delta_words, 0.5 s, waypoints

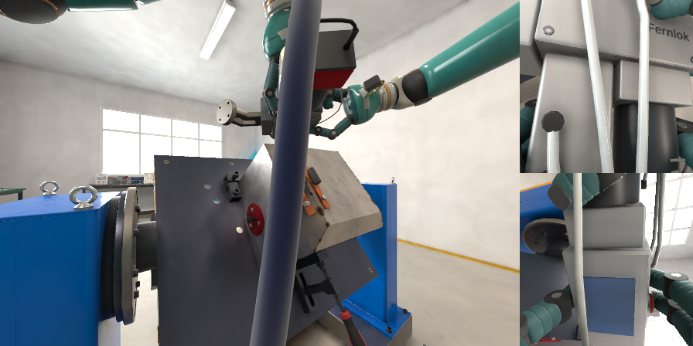R 116 -131 414, -96 23 17, -20 -97 15, 54, tips 0 -29 145, 12 39 146, -12 46 147. L 80 -121 330, 27 88 39, 96 -29 0, 71, tips 0 51 144, 12 -38 146, -12 -35 145. Base. Head 3 0. Camera 1098, 0 0 100, 100 0 0

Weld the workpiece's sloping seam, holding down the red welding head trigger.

R down 2 away 5 tipaway 0 close 15t500527490i500476495m500482499 L left 2 up 3 away 3 tipleft 1 close 15t500471497i500522496m500520497 E501500
